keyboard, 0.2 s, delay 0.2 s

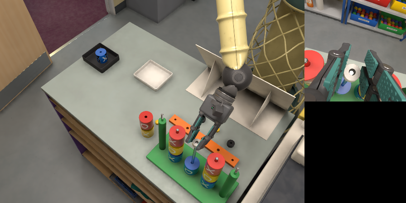R 114 775 391, -49 67 -56, -75 0 66, 26. Camera 1045, -3 82 57, 100 3 0

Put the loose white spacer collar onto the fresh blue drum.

> f8 x26
